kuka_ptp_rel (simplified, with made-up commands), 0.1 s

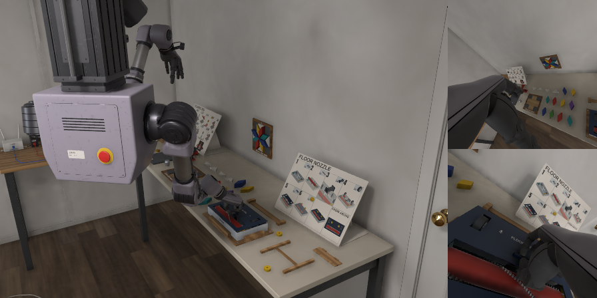R joints 24 -6 41 -54 -57 91, 571 -298 53, 5 -9 -99, 48 -87 10, 0, tips 16 42 107, 22 58 109, 5 45 63, -12 42 56, -28 40 51. L joints 81 -21 66 164 111 -171, 643 -31 668, 0 0 -100, -100 0 0, 96, tips 15 12 123, 26 -105 124, 5 -106 125, -16 -106 122, -40 -102 103. Torso joints 785. Base. Camera -1005 -566 967, 92 18 -35, 19 -98 -2

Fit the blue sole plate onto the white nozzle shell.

R: PTP_REL {A1 0.28, A2 -0.04, A3 -0.61, A4 -0.19, A5 0.15, A6 0.35}
